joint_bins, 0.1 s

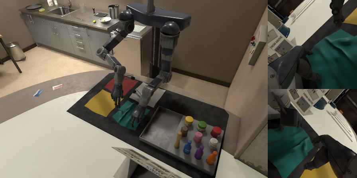R joints 9 55 -85 83 27 -62 49, 489 99 87, 2 1 -100, 86 52 2, 85, tips 15 -3 125, 24 97 126, 6 97 125, -10 40 66, -22 39 60. L joints 18 5 -6 94 5 -62 -8, 494 272 19, 1 0 -100, -100 -9 -1, 87, tips 15 3 125, 23 -96 127, 6 -101 125, -10 -41 66, -22 -39 59. Torso joints 790. Base. Camera 1011 797 989, -51 -53 -67, -69 72 -4

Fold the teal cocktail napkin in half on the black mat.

126 127 127 124 129 132 125 225 128 128 128 128 128 128 128 128 128 128 128 128 128 128 128 129 127 129 131 132 126 121 226 128 128 128 128 127 128 128 128 128 128 128 128 128 128 128 128 128 128 128
